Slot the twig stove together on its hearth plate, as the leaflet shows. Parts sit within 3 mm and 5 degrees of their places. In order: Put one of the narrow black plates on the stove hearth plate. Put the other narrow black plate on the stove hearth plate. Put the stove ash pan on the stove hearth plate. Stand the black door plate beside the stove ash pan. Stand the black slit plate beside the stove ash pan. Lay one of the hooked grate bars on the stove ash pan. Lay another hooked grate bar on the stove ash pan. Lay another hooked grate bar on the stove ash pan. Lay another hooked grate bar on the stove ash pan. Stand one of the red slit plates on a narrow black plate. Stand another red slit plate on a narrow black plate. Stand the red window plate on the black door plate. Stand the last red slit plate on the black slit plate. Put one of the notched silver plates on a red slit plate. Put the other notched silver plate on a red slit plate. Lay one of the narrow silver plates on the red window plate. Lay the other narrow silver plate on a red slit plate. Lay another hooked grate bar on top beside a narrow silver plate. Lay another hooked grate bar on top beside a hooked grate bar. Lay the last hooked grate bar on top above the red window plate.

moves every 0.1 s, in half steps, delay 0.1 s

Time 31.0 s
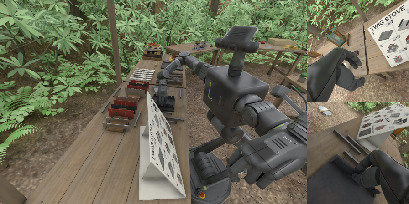C535 R522653466498599487496487401000t516540624i521552626m505551625r488549621l473548609e570592554 L554582296500600500599500517031t515476624i524430625m506430625r490460566l478461560e624593284

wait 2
Rt501517493i499488495m500497498r500498499
R499500501t500499500i500501500m500499500r500499500
Rm500501500r500501500l500501500
R500494503t500499500i499501500m500502500r500502500l500502500
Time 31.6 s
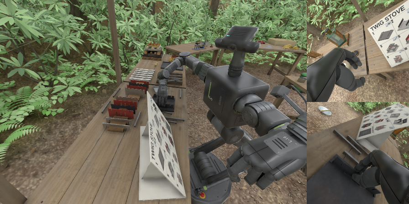C535 R522653466498599488497488401000t516538624i522553626m505551625r488549621l473548609e569592554 L554582296500600500599500517031t515476624i524430625m506430625r490460566l478461560e624593284

R501468507t500499500i499501500m500503500r500503500l500503500
R501444518503498500500t500498500i500502500m500503500r500503500l500504500
R500446557506492500500t499492500i500507498m500509500r500511500l499511501
R501468594509488498500t499491500i500514500m500510500r500511500l499512501
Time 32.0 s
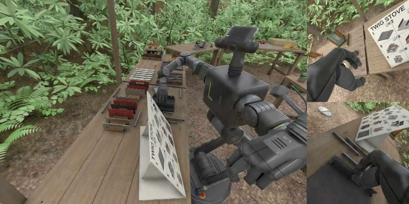C535 R523648468498599488497488401003t516536624i521555626m505554625r488552621l473551609e572592555 L554582296500600500599500517031t515476624i524430625m506430625r490460566l478461560e624593284

R500486619510486499500t499495500i500509499m499508500r500509500e562526509
R500496622511484498500i500504500r500505501l500507500e554526505
R501504623513482499500l500505500e544528504
R501506623513482499500r500502500
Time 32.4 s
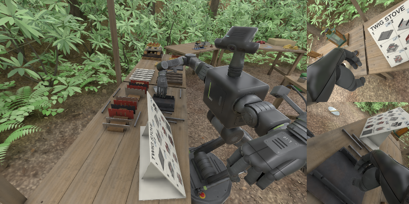C535 R523643488499600494505494400020t515529624i521565625m504564625r488563621l472563609e582596557 L554582296500600500599500517031t515476624i524430625m506430625r490460566l478461560e624594284

R502510622513484499500r500501500
R501512618513484499500
R501514599511486501500
R499516576508490500500
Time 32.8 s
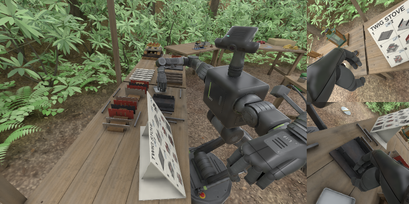C535 R523645511499600501516501401020t515529624i521565625m504564625r488565622l472566609e588599557 L554582296500600500599500517031t515476624i524430625m506430625r490460566l478461560e624593284

R499512544506494500500
hold
hold
hold
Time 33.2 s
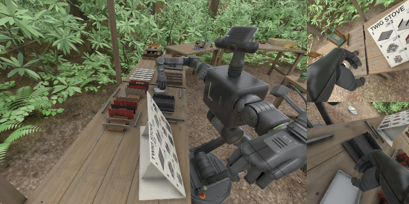C535 R524647522498600505521505402020t515529624i521565625m504564625r488565622l472566609e590599557 L554582297500600500599500517031t515476624i524430625m506430625r490460566l478461560e624593284

hold
R499500501
R499510501t500504500i500495500m500495500r500495500l500494500
R499528501501500499500
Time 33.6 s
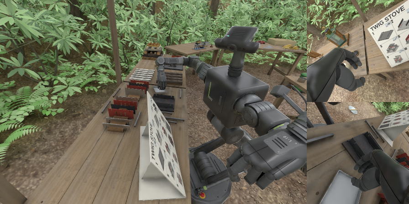C535 R523647522498600505521505402019t515530624i521564625m504564625r488565622l472566609e590599557 L554582296500600500599500517031t515476624i524430625m506430625r490460566l478461560e624593284

R499542501t500504500i500495500m500495500r500495500l501494500
R499546501t500504500i500495500m500495500r500495500l501494500
R499538499i500495500m500495500r500495500l500494500
R499528499t500503500i500495500m500495500r500494500l500494500
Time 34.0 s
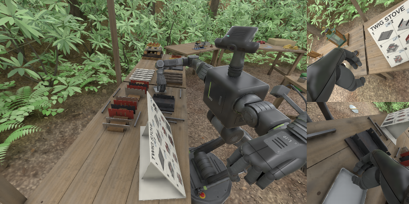C535 R523655522499600506521506402007t515535624i521558626m504557625r488558622l473558610e589598557 L554582296500600500599500517031t515476624i524430625m506430625r490460566l478461560e624593284

R499516499t500504500i500494500m500495500r500494500
Ri500495500m500496500
Rm500501500
Rt501513496i499493497m500497498r500498499l500496500
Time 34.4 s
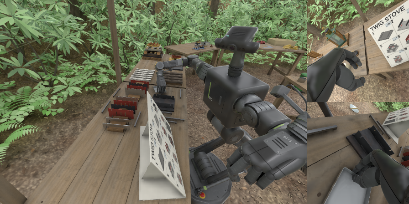C535 R523658522499600506521506402001t515537625i521552626m504552626r487552622l472553610e589598557 L554582296500600500599500517031t515476624i524430625m506430625r490460566l478461560e624593284

R499500501t503526488i498487493m500493496r501496498
Rt505535481i498482490m501490495r501495497
R499498501t505533482
R499494499t504532483i499479490m501490495e499506499
